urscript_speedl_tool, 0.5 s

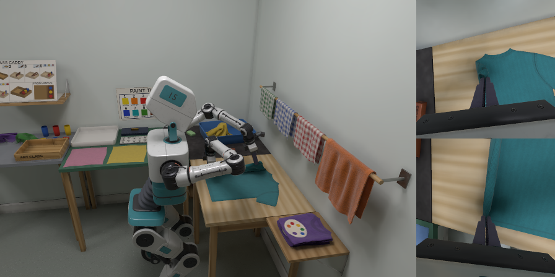R 26 979 1523, -4 97 25, 17 25 -95, 4. L 326 923 1566, 33 93 14, 16 9 -98, 4. Base. Camera 1024, 1 44 90, 100 -2 0

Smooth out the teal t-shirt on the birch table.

speedl(in_tool([-0.001, 0.039, 0.000, 0.16, 0.00, 0.00]), a=5) # right
rq_move(250) # right
speedl(in_tool([-0.008, 0.097, 0.030, -0.07, 0.05, 0.36]), a=5) # left
rq_move(242) # left
set_base([0.000, 0.000, 0.000])
